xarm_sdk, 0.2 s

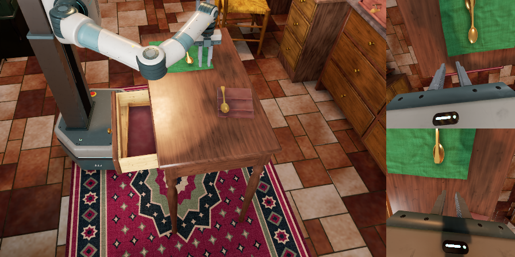R 648 -213 205, 0 0 -100, 100 8 0, 30. L 647 111 249, 0 0 -100, -99 -15 0, 33. Base. Camera 546 -1385 1122, 3 64 -76, 100 -2 2
right.set_servo_cartesian([647.5, -212.9, 204.8, 180.0, -0.3, 94.8])
right.set_gripper_position(199)
left.set_servo_cartesian([647.2, 111.0, 248.6, -180.0, 0.1, -81.2])
left.set_gripper_position(219)
base.move(0.0, 0.0, 0.0)

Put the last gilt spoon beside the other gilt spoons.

right.set_servo_cartesian([680.6, -285.0, 209.1, 180.0, -0.3, 92.8])
